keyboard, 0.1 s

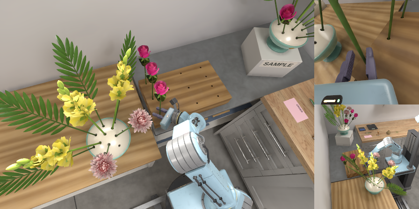R 67 869 340, -83 31 46, 51 11 86, 27. Base. Camera 1793, 6 92 39, 100 -7 0

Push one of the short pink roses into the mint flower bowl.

> x19
